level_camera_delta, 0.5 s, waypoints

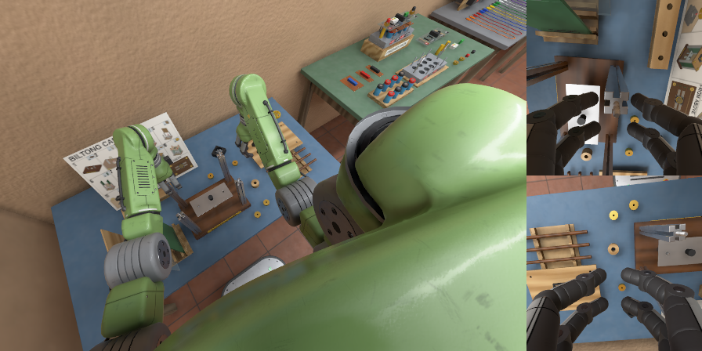R -38 614 439, 0 100 0, -86 0 -51, 15, tips 18 -16 147, 18 15 146, -18 15 146, -18 -15 146. L -343 689 339, 0 100 0, -60 -1 80, 34, tips 18 25 146, 18 -25 147, -18 -23 146, -18 23 146. Base. Camera 1671, 0 88 47, 100 0 0

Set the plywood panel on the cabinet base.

R500500499500430500499t500501500i500500500m500500500r500500500 L496432492500500500488t500493500i500505500m500503500r500497501 B500500500
